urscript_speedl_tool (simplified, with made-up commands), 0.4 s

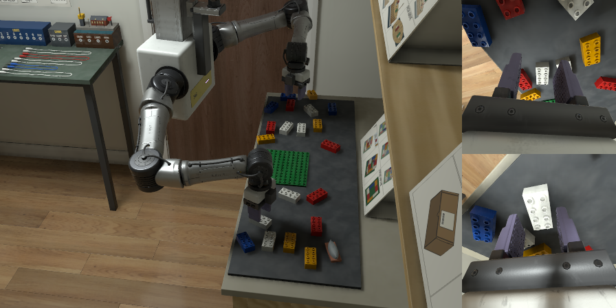R 52 1061 1193, 0 100 0, 59 0 81, 45. L 216 1001 1801, 1 100 0, 77 -1 -64, 45. Base. Camera 1119, -2 58 82, 100 3 0

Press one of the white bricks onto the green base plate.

right: speedl(in_tool([0.000, 0.000, 0.000, 0.00, 0.00, 0.00]), a=5)
right: rq_move(133)
left: speedl(in_tool([0.128, -0.118, 0.118, 0.00, 0.01, -1.05]), a=5)
left: rq_move(132)
set_base([0.000, 0.000, 0.000])
